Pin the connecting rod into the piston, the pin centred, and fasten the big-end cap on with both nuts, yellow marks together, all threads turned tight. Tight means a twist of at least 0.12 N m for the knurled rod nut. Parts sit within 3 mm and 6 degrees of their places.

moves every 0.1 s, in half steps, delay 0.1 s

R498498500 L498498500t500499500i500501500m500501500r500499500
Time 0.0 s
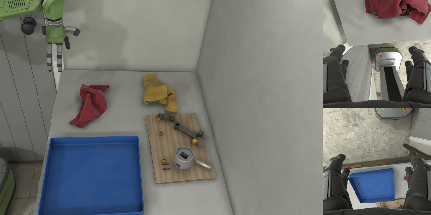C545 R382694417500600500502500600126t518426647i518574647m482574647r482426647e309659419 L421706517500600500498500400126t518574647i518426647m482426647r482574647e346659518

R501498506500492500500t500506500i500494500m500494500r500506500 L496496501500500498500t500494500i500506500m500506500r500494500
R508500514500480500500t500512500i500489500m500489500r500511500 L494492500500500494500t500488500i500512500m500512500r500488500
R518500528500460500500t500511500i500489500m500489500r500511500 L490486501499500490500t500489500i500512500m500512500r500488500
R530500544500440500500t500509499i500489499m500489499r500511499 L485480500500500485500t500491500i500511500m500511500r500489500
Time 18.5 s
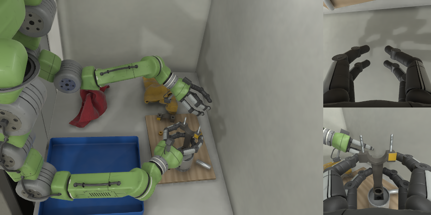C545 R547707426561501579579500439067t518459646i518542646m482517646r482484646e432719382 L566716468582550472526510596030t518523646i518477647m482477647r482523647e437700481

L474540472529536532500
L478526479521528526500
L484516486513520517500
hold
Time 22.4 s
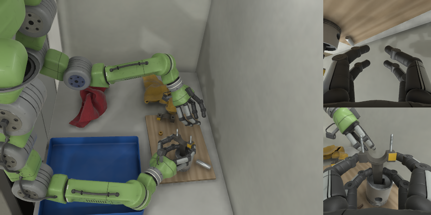C545 R544724427561499579579486440067t518459646i518542646m482517646r482484646e429720382 L560725462560572466549500587030t518523646i518477647m482477647r482523647e446695481

Rt500498500i500501500m500501500r500499500
Rt500498500i500501500m500501500r500499500
Rt500498500i500502500m500502500r500498500
Rt500492500i500508500m500513499r500487499
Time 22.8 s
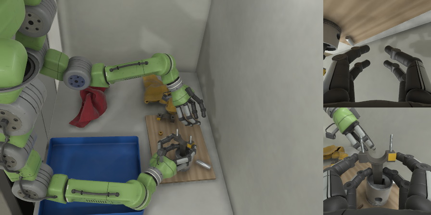C545 R544723427561499579579486440073t518456646i518544646m482520647r482481647e429720382 L560725462560572466549500587030t518523646i518477647m482477647r482523647e446695481

Rt500488500i500513500m500524499r500474499
Rt500488500i500513500m500529500r500471500
Rt500494500i500507500m500521500r500478500
Rt500500501i500501500
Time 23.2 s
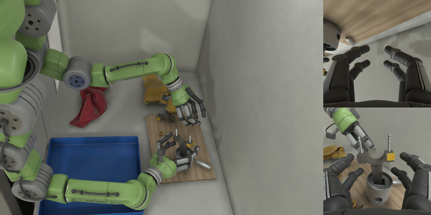C545 R544723427561499579579486440097t519443646i518557647m482544647r482456647e429720382 L560725462560572466549500587030t518523646i518477647m482477647r482523647e446695481

Rt500503500i500497500
R495500495t500504500i500496500
R489500488t500505500i500495500
R481508476495500505500t500503500i500496500
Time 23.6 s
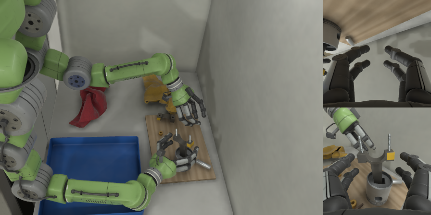C545 R543724426561499579579486440091t519447647i518554647m482551647r482449647e428720383 L560725462560572466549500587030t518523646i518477647m482477647r482523647e447695481

R472518462489500515500
R476534463484502525500
R492550477477502533500
R512554499474502536500
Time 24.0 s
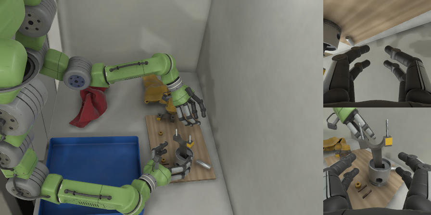C545 R539730420560515578580491440087t519449647i518552647m482551647r482449647e425720383 L560725462560572466549500587030t518523646i518477647m482477647r482523647e446695481

R528548522474504536500
R533532531478506528500t500504500i500495500m500495500r500505500
R523516527486504518500
R510506516492502510500i500495500m500495500
